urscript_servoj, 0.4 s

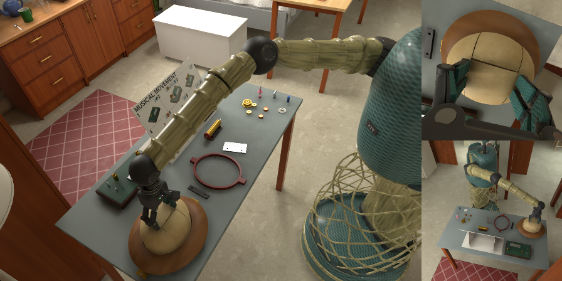R joints 110 -5 38 49 -37 -70 -104, 960 86 959, 0 0 -100, 67 74 0, 82. Torso joints 635. Camera 841 638 1838, -9 -68 -72, -98 20 -7
servoj([1.9138, -0.0900, 0.6702, 0.8474, -0.6414, -1.2202, -1.8140])
rq_move(68)
set_torso([0.635])

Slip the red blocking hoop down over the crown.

servoj([1.9145, -0.0892, 0.6705, 0.8504, -0.6412, -1.2183, -1.8134])
rq_move(42)
